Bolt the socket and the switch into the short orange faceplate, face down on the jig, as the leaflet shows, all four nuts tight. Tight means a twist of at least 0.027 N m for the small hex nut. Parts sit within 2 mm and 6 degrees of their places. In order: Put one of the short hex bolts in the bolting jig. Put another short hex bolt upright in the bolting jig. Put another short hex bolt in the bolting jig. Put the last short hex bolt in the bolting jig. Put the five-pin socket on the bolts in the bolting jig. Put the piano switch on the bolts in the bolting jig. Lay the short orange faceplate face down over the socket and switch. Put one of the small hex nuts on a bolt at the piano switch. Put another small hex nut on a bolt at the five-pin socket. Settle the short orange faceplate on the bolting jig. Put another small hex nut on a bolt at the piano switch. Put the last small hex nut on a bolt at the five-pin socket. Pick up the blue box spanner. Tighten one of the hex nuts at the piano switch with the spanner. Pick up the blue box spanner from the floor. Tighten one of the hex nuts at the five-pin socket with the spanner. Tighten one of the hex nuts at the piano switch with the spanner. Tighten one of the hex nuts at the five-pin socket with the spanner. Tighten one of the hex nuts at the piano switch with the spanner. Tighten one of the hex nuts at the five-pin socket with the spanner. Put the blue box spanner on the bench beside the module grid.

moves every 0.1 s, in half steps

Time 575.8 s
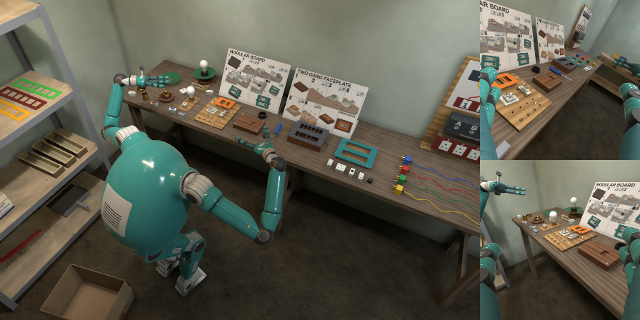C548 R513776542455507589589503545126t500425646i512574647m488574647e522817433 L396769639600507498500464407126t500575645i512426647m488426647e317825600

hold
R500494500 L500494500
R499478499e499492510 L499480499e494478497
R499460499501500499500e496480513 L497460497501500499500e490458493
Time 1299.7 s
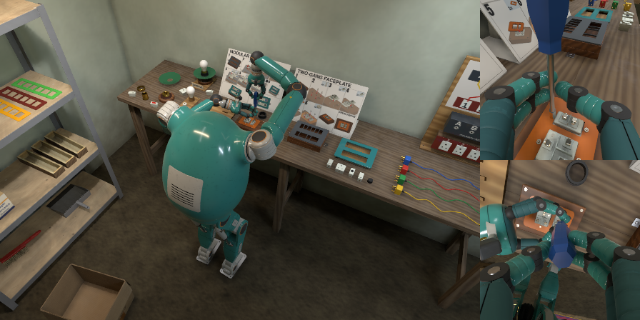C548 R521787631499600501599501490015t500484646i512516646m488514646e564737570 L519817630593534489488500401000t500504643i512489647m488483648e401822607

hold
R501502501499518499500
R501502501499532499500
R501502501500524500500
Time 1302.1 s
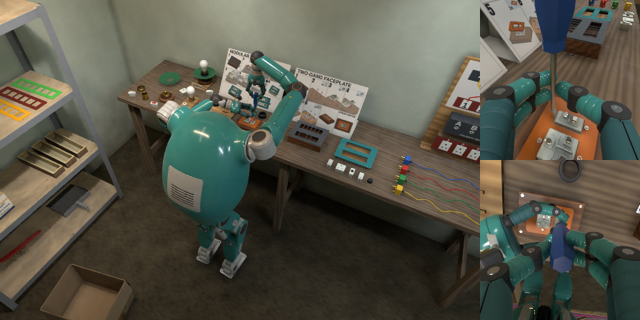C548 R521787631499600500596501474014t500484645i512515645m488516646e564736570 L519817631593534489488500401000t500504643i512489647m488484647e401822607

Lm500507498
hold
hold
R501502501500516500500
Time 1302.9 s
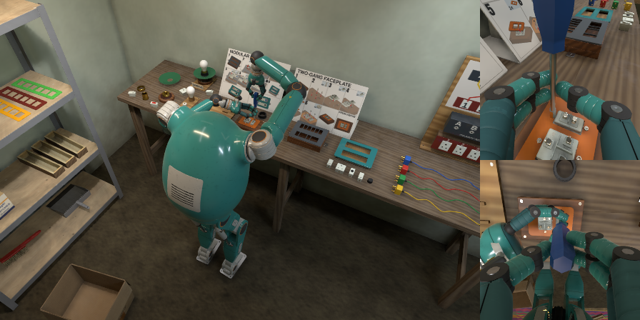C548 R521787631499600500592501460014t500484645i512515645m488516646e564736570 L519817631593534489488500401000t500504643i512489647m488484648e401822607

hold
hold
hold
hold
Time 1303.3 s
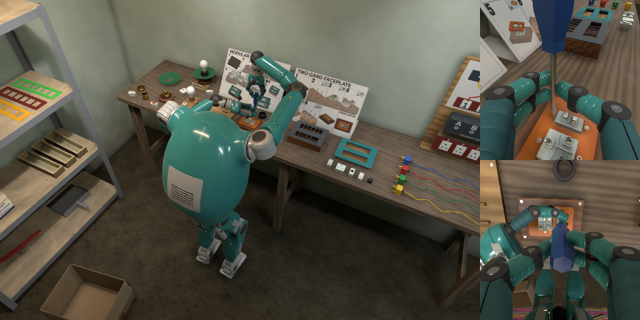C548 R521787631499600500592501460014t500484645i512515645m488516646e564736570 L519817631593534489488500401000t500504643i512489647m488484648e401822607

R501500499500516500500
R501500499500528500500
R500502500500520500500
R500502500500508500500
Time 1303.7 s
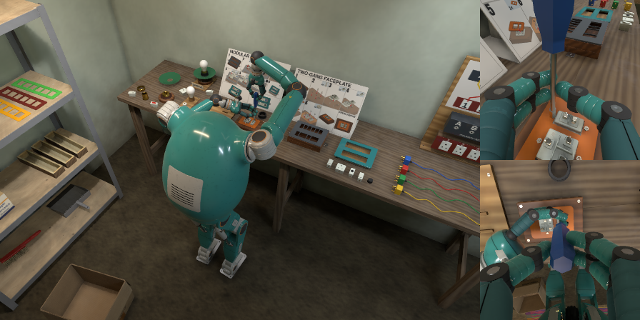C548 R521787631499600500586501448014t500484645i512514645m488516646e564736570 L519817631593534489488500401000t500504643i512489647m488484648e401822607

hold
hold
hold
Ri500494498m500491497
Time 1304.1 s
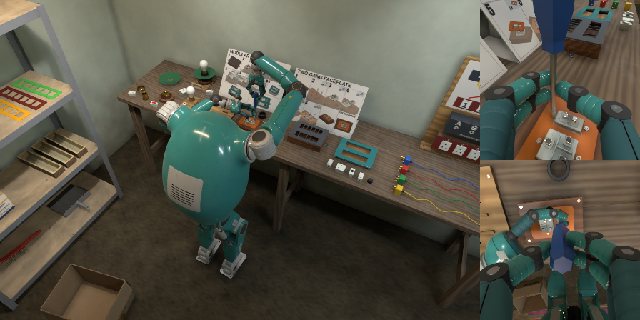C548 R521787631499600500585501447014t500484645i512514645m488517646e564736570 L519817631593534489488500401000t500504643i512489647m488484648e401822607

hold
Li500505498m500506498
L494500500i500502499m500503499
L494500503t500501500i500499500m500499500
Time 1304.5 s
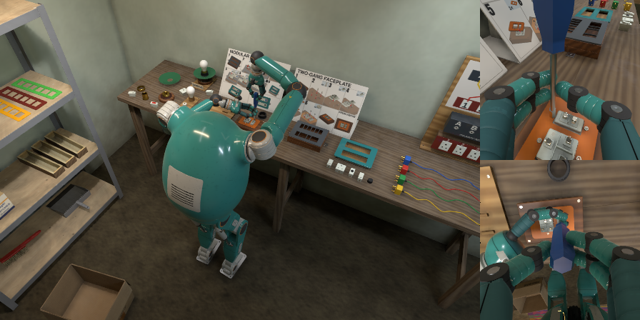C548 R521787631499600500585501447014t500484645i512514645m488517646e564736570 L519817631593534489488500401001t500504643i512489647m488483648e401822607

L496500504t500502500i500498500m500498500
Lt500504500i500497500m500497500
Lt500504500i500496500m500496500
L499502501t500514501i500490499m500491499
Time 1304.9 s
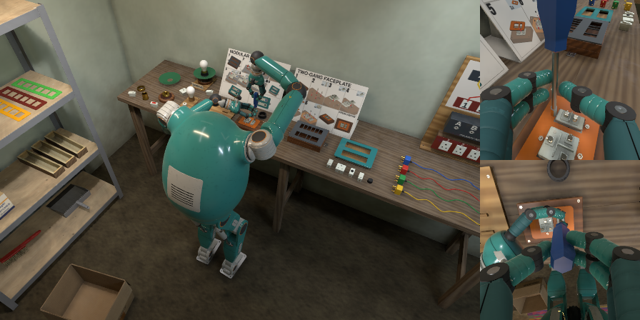C548 R521787631499600500585501448014t500484645i512515645m488517646e564736570 L518817631593534489488500401009t500508643i512485648m488480648e401822607

Lt500522502i500483499m500484499
Lt500523502i500483499
Lm500492499
L500500500i500495500
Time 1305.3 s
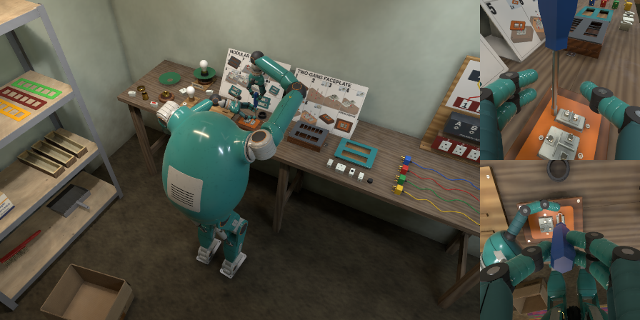C548 R521787631499600500585501447014t500485645i512515645m488517646e564736570 L518817631593534489488500401046t500530645i512469647m488466647e401822607

Lt500504500
R500502500500502500500 Lt500502500
R500502500500510500500
R499502501500516500500i500495499m500490497 Lm500501500
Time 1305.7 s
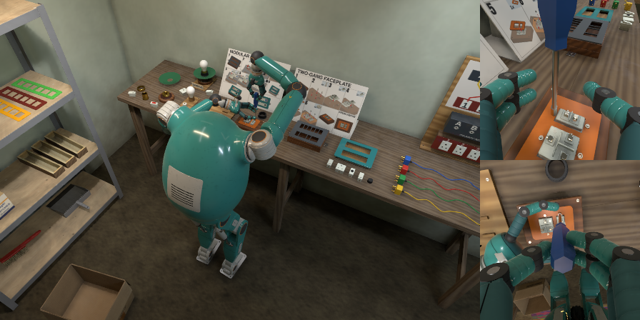C548 R521787631500600500582500443014t500485645i512515645m488517646e564736570 L518817631593534489488500401050t500534645i512467647m488466646e401822607

R499502501500512500500
hold
hold
hold
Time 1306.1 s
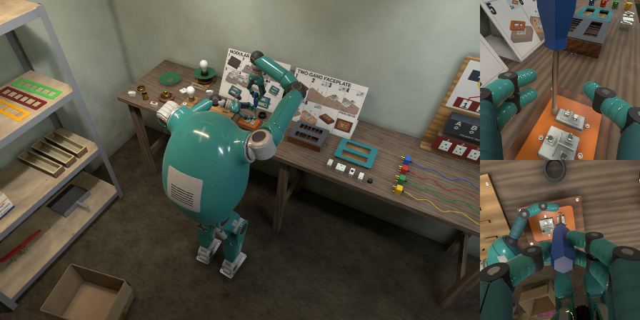C548 R521787631500600500580500440014t500485645i512515646m488517646e564736570 L518817631593534489488500401050t500534645i512467647m488467646e401822607

hold
hold
R500502500499514501500e497486497
R500502500499526501500e491454492
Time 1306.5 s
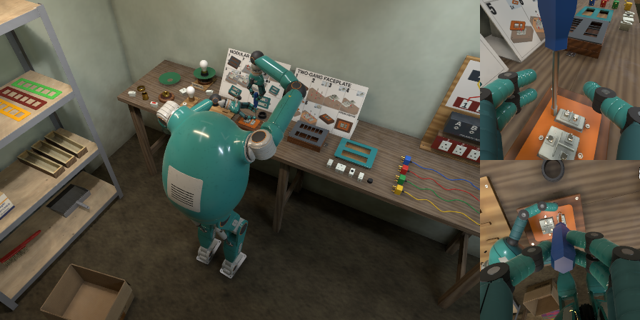C548 R521787631499600499576500435014t500485645i512515646m488517646e563735569 L518817631593534489488500401050t500534645i512467647m488467646e401822607

R500502500500520500500
Re496482496
hold
R501502501
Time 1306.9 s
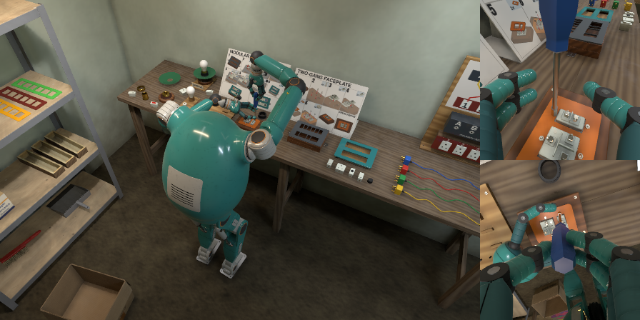C548 R521787631500600500572500431014t500485645i512514646m488517647e562729568 L518817631593534489488500401050t500534645i512467647m488467646e401822607

hold
Rm500488496
hold
hold
R500498500500498500500
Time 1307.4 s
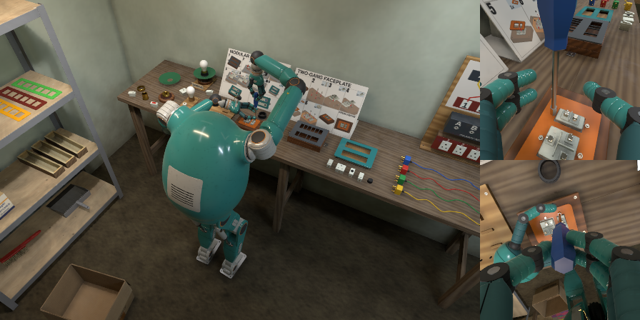C548 R521787631500600500572500431014t500485645i512515646m488517647e562729568 L518817631593534489488500401050t500534645i512467647m488467646e401822607

R500494500500494500500
R499486501
R500478500501494501500
R499470499500466500500 L500496500500500497500
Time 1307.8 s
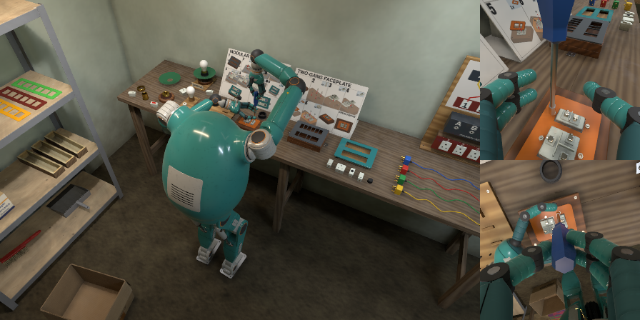C548 R521784631499600500575500434014t500485645i512515646m488517647e562728568 L518817631593534489488500401050t500534645i512467647m488467646e401822607

R497466500500426497500 L500490500
R497476500500400497500 L499482501498500493500
R499490499501390499500e503504500 L500472503498500490500e504508493
R499500499501388499500e507506498 L500466503498500487500e506510494
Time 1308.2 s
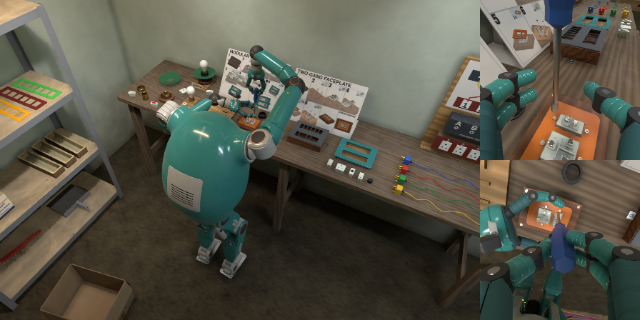C548 R521779631500600500600500495014t500485645i512515646m488517647e562728568 L518813631595530489488500401050t500534645i512467647m488467646e401822606

R500500497503388497500 L500460503500500486500
R500500497503388497500 L499460501498500484500
R501498499501388499500 L500458500498500484500
R503500497501388499500e510508496 L500462503497500486500
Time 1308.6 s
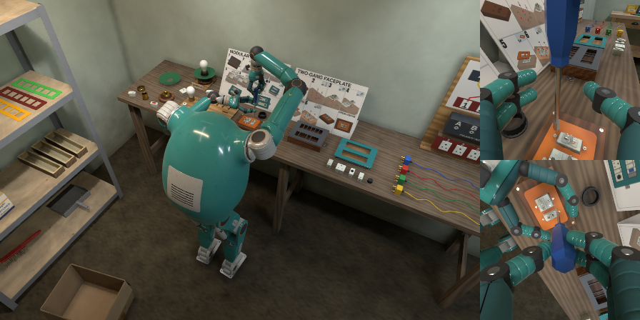C548 R521779630500600503577498563014t500485645i512515646m488517647e563731568 L518805632597520489488500401050t500534645i512467647m488467646e402823606

R504500498501388499500 L500460503497500486500
R503500500501388499500 L500460503498500484500
R503502500501388499500 L501462501498500484500
R503500500501386499500e506510500 L500464503500500486500
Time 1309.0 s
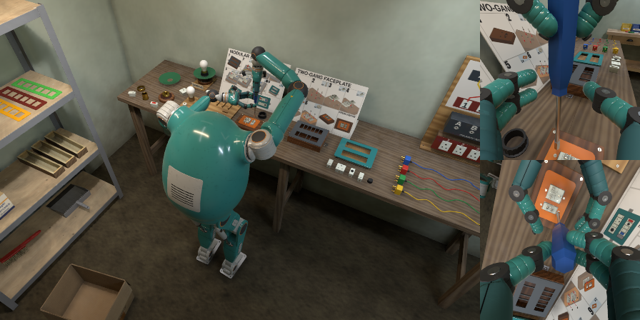C548 R521779630498600503494497600014t500485645i512515646m488517647e565734568 L519795632599508488488500401050t500534645i512467647m488467646e403824605

R503500500501388499500 L500464503498500487500
R501500501501388499500 L500472500498500490500
R503500503501390499500 L500482500498500493500
R501500501501426499500 L500494500
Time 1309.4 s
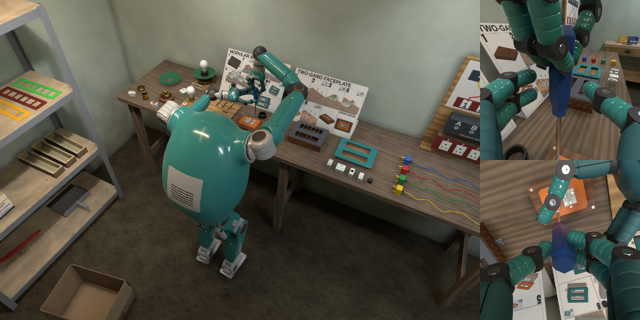C548 R522779630496600502422495562014t500485645i512515646m488517647e565736569 L519789633599500488488500401050t500534645i512467647m488467646e405825605

R501500501501470499500t500512495m500487495
L500500500
hold
hold
Lt500495500i500505500m500505500
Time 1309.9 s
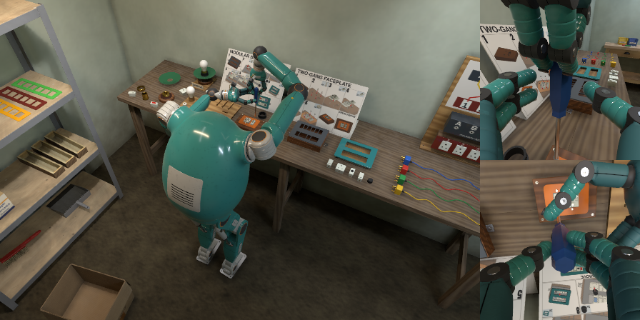C548 R522779630496600502414495551014t500485645i512515646m488517646e565737569 L519789633599500488488500401050t500534645i512467647m488467646e405825605

hold
Li500505500
Lt500495500i500505500m500505500
Lt500495500i500505500
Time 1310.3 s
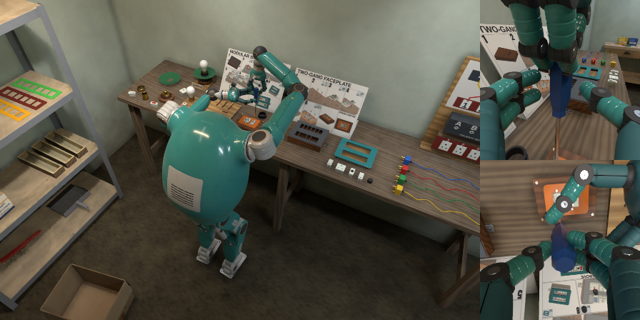C548 R522779630496600502414495551014t500485645i512515646m488517646e565737569 L519789633599500488488500401040t500529645i512472647m488472646e405825605

Lt500495500i500505500m500504500
Lt500495500i500505500m500504500
Lt500495500i500505500m500504500
Lt500495500i500505500m500504500
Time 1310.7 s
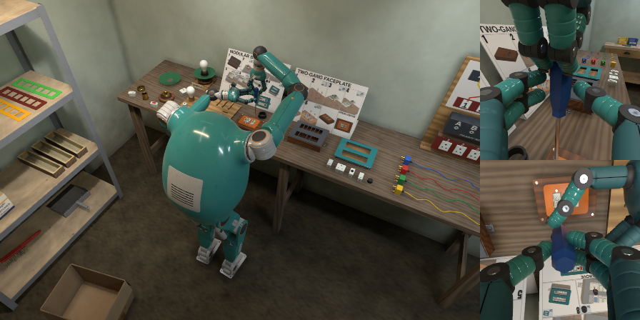C548 R522779630496600502414495551014t500485645i512515646m488517646e565737569 L519789633599500488488500401028t500522645i512478647m488477646e405825605

Lt500496500i500505500m500504500
Lt500496500i500505500m500504500
Lt500495500i500505500m500504500
Lt500501500i500500499m500504500
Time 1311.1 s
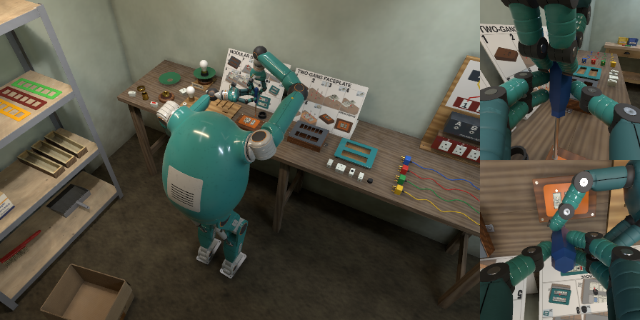C548 R522779630496600502414495551014t500485645i512515646m488517646e565737569 L519789633599500488488500401020t500519646i512482647m488481646e405825605

Li500500499m500501500
Lt500492497i500507497m500504498
Lt500483494i500513496m500509497
Lt500477490i500518494m500515495
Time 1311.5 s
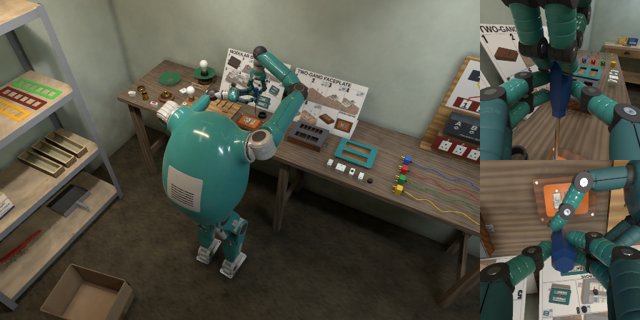C548 R522779630496600502414495551014t500485645i512515646m488517646e565737569 L519789633599500488488500401018t500518645i512483646m488483646e405825605

Lm500515494
Li500518493
Rt500507498i500497500m500492497
Rt500501500i500499500m500499500
Rt500499500i500501500m500501500
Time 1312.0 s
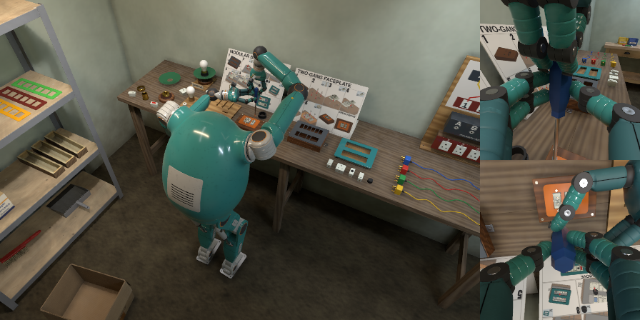C548 R522779630496600502414495551015t500484646i512515646m488518647e565737569 L519789633599500488488500401017t500517645i512483646m488483646e405825605

Rt500498500i500503500m500503500
Rt500497500i500504500m500503500
Rt500493500i500507500m500506500
Rt500491500i500510500m500508500
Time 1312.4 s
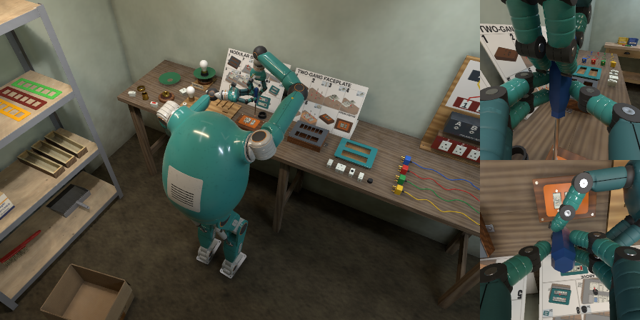C548 R522779630496600502414495551023t500480646i512519646m488521647e565737569 L519789633599500488488500401017t500517645i512483646m488483646e405825605

Ri500507500m500505500
hold
hold
R500500500499506501500e499492499
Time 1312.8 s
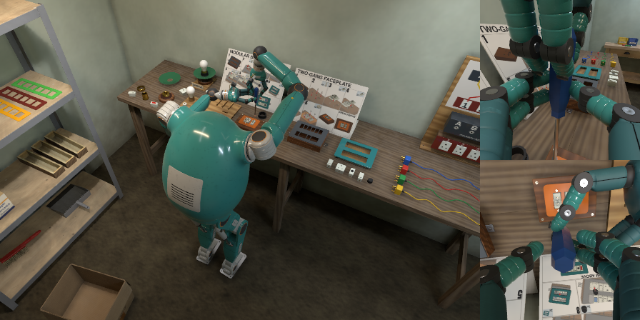C548 R522779630496600502414495551036t500473646i512526646m488526647e565737569 L519789633599500488488500401017t500517645i512483646m488483646e405825605

R497498500497520500500
R497496500499534499500
R499500499499540499500
R500498500497542497500
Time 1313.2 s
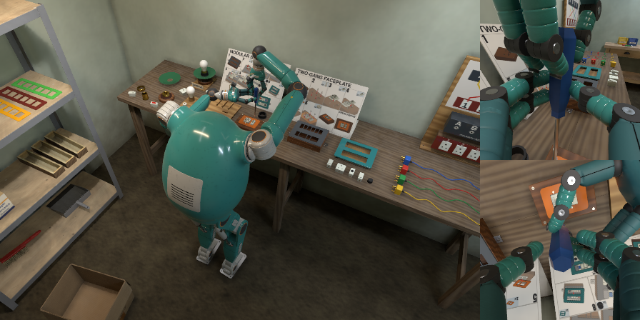C548 R522779630497600501427497569036t500473646i512526646m488526647e565735569 L519789633599500488488500401017t500517645i512483646m488483646e405825605

R500496500497544497500
R497498500499536499500
R497500500499518499500
R500500500
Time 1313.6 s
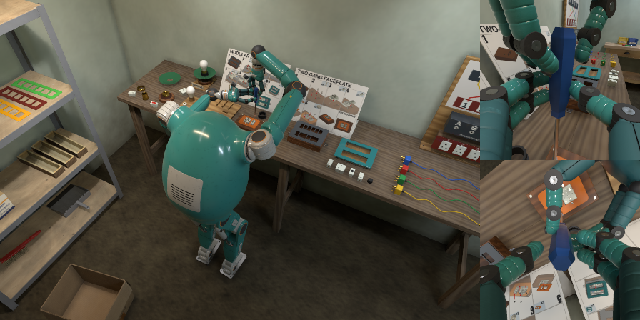C548 R522778630498600500446499584036t500473646i512526646m488526647e563734569 L519789633599500488488500401017t500517645i512483646m488483646e405825605

R500498500500500500500
hold
R500500500t500506500i500496500m500494500
hold
Ri500496501
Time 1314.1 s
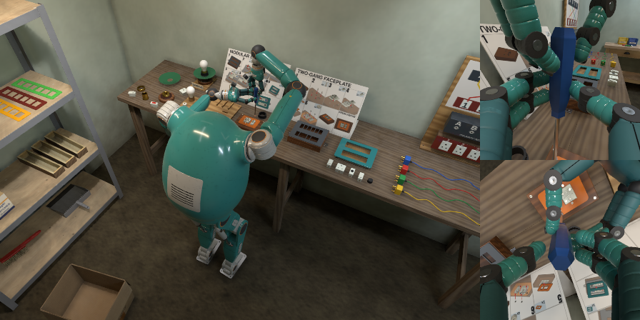C548 R521778630499600500446499584029t500477646i512523646m488523647e563734569 L519789633599500488488500401017t500517645i512483646m488483646e405825605

Rt500506500i500496501m500494500
Rt500506500i500495500m500494500
Rt500506500i500494500m500494500
Rt500500499i500494500m500494500
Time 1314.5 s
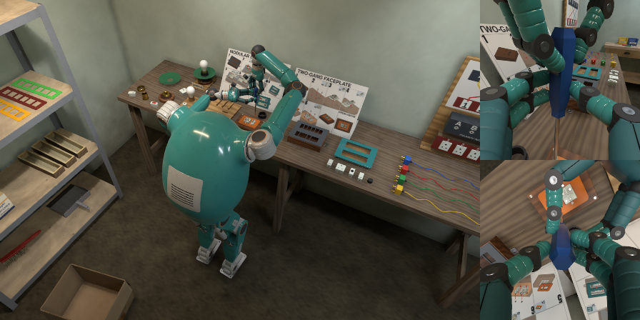C548 R522778630499600500446499584019t500482646i512518647m488517647e563734569 L519789633599500488488500401017t500517645i512483646m488483646e405825605

Rt500499499i500494499m500499499
Rt500504499i500498499m500497499
Rt500511497i500497498m500495498
Rt500515495i500494497m500491497
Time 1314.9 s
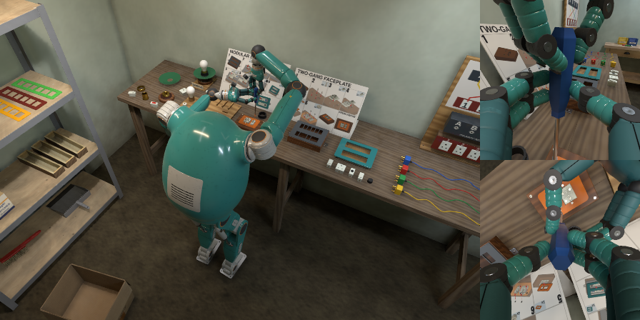C548 R522778630499600500446499584017t500482646i512516647m488516647e563734569 L519789633599500488488500401017t500517645i512483646m488483646e405825605

Rt500512496m500492497
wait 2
Lt500488495i500511496m500509497
Lt500498499i500502499m500502499
Lt500501500i500499500m500499500
Lt500502500i500498500m500498500
Lt500503500i500497500m500497500
Lt500506500i500494500m500494500
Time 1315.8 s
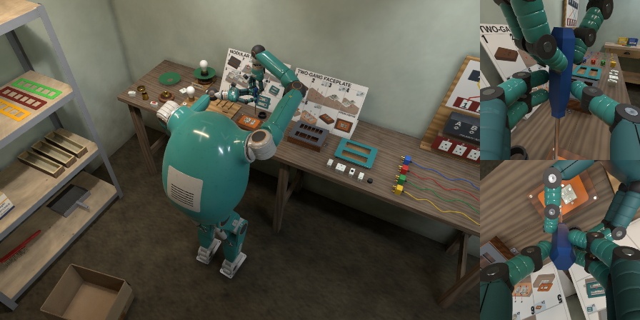C548 R522778630499600500446499584016t500483646i512516646m488516647e563734569 L519789633599500488488500401023t500520645i512480647m488480646e405825605

Lt500515500i500486500m500486500
Lt500513500m500488500
hold
hold
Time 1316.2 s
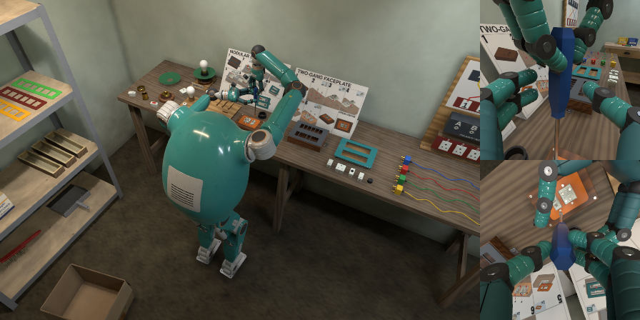C548 R521778630499600500446499584016t500484646i512516646m488516647e563734569 L519789633599500488488500401049t500534645i512467647m488467646e405825605

Li500499500
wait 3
L499502499
L499508499501500501500
R499500499500490500500 L497514494502500504500
R498500496501476499500 L496520493500500508500
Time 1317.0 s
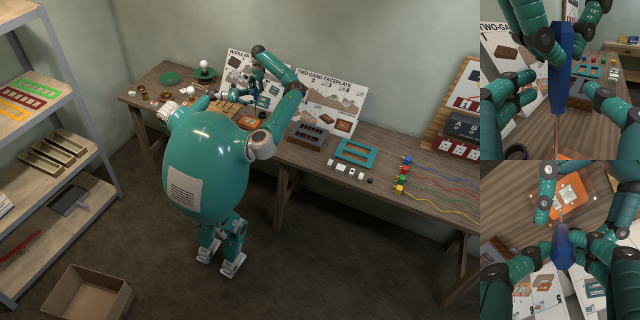C548 R521778630499600500444499583016t500484646i512516646m488516647e563734569 L518790632599501488488500401050t500534645i512467647m488467646e404825604

R496500493501452499500 L494524492502500510500
R494500492500428500500e503498497 L494528492502500510500
R493502490500412500500i500492498m500491497 L494528492502500510500
R493500490501406499500t500512495i500491497m500490496 L496528493502500510500
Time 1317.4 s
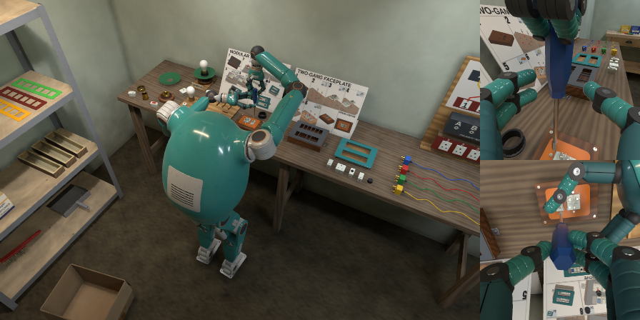C548 R520779629499600500411499546016t500484646i512516646m488516647e564735569 L517796630599509488488500401050t500534645i512467647m488467646e401824604

R491502489500404500500t500513495i500490497m500489496 L496528493502500510500
R493502487500404500500t500514494m500488496 L494526492502500510500
R493502487501404499500 L496526490500500511500
R493502487501404499500e504504498 L496526490500500511500
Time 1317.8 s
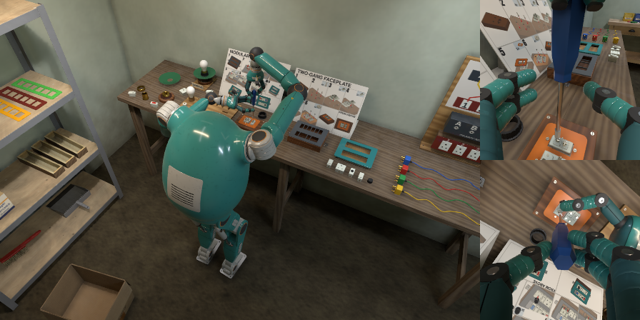C548 R519779626498600500403499476015t500484645i512516647m488516647e565738569 L516802629598517489488500401050t500534645i512467647m488467646e399824604

R491502489500402500500e503502500 L494528492502500510500
R491500489500402500500e503504500 L494528492502500510500
R493500487501404499500e503488494 L494526492502500510500
R493500487501404499500e504486493 L494524492502500510500
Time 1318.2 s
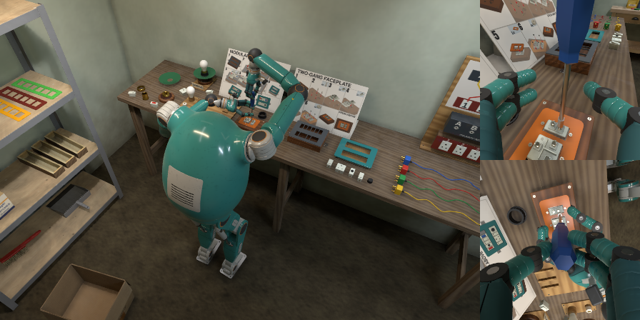C548 R517779623498600500444499417015t500484645i512516647m488516647e566737569 L515809627596524489489500401050t500534645i512467647m488467646e397824603

R493500487501404499500e503498497 L496526490502500510500
R494504489500404500500e504512501 L496530490502500510500
R493498490501408501500e503506500 L496524493500500508500
R496502490500418500500 L496524493500500508500
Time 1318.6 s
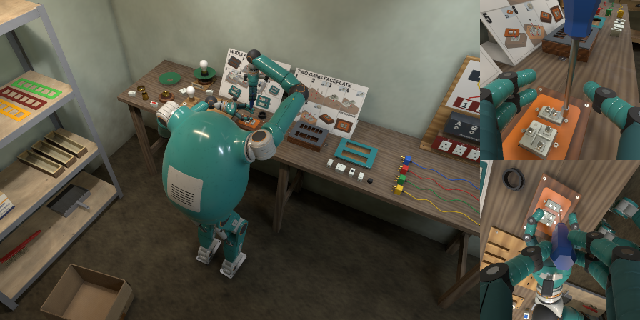C548 R515780621498600499512500401015t500484645i512516647m488516647e567738568 L513815625594531489489500401050t500534645i512467647m488467646e395824602

R496500493501440499500 L496516496502500507500
R497502494501462499500 L497510497
R499500499500482500500
L501502499
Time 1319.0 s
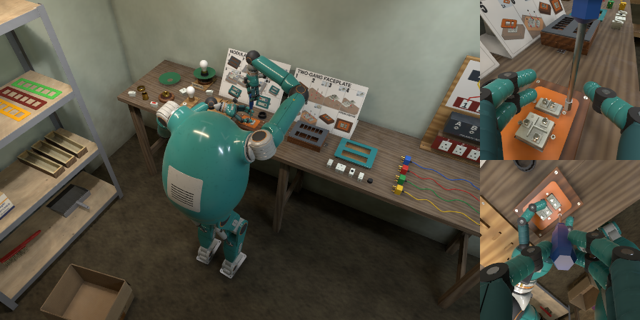C548 R515780620499600500543500410015t500484645i512516647m488516647e567739568 L513817624593534489489500401050t500534645i512467647m488467646e395824602

hold
L500500500
hold
hold
R501508501
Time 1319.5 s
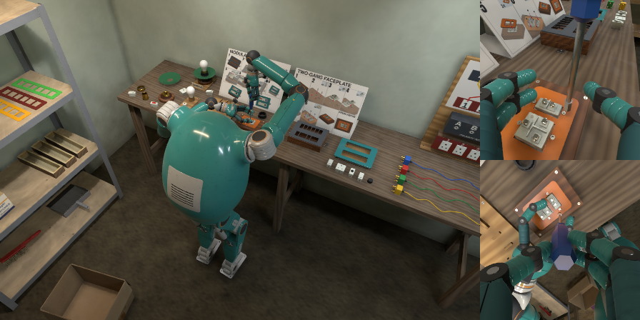C548 R515780620498600500542500409015t500484645i512516647m488516647e567739568 L513817624593534489488500401050t500534645i512467647m488467646e395824602

R504516504500500497500
R506520503
R504516501t500513495i500489496
R503512500
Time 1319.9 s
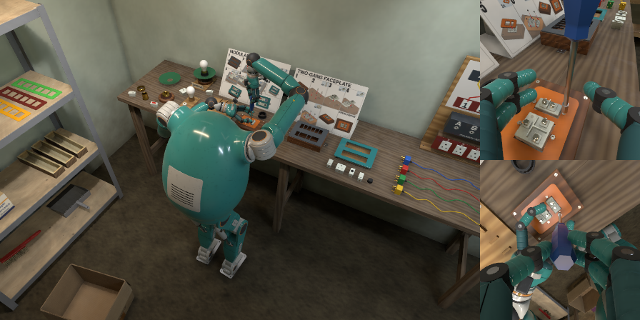C548 R516783620500600499542500409015t500484645i512516647m488516647e567741569 L513817624593534489488500401050t500534645i512467647m488467646e395824602

R500508500
R500504500
hold
hold
R500504500
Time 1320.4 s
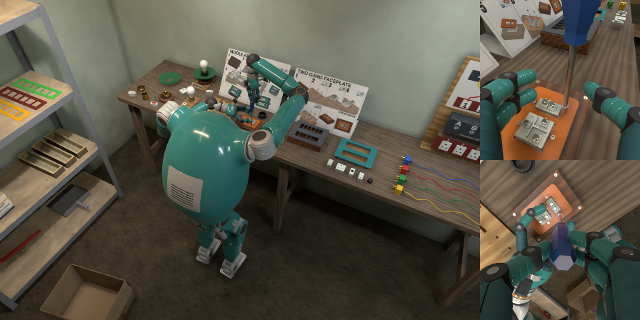C548 R516785620500600499542500409015t500484645i512516647m488516647e567742569 L513817624593534489488500401050t500534645i512467647m488467646e395824602

R500506500
R500506500
R500506500500506500500
R500506500499540501500
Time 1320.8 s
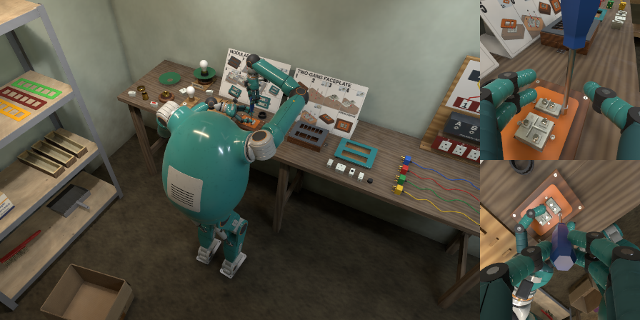C548 R516785620500600500538500407015t500484645i512516646m488516647e567742568 L513817624593534489488500401050t500534645i512467647m488467646e395824602

R501504501497578500500e500492497
R503504500497596500500
R503504500499600501500
R503504500499602501500
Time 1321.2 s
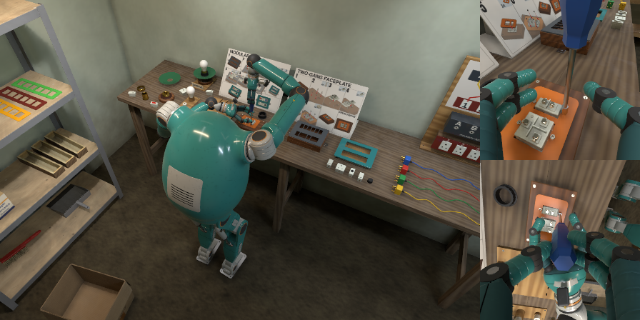C548 R516785620499600499469498405015t500484645i512516646m488516647e567741568 L513817624593534489488500401050t500534645i512467647m488467646e395824602

R503504500499594501500e503492497
R500504500499558501500
R500504500
R500504500499504499500
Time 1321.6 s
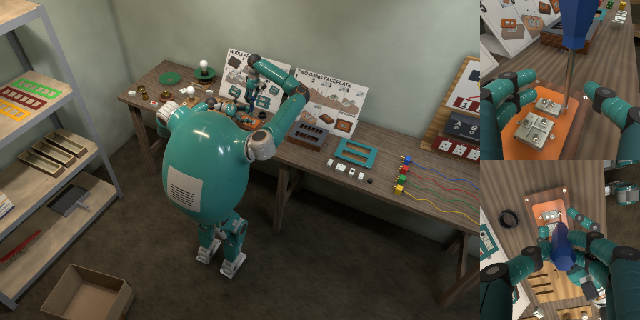C548 R516785620498600499438498422015t500484645i512516646m488516647e568739567 L513817624593534489488500401050t500534645i512467647m488467646e395824602

hold
hold
R500502500500502500500
R501498501
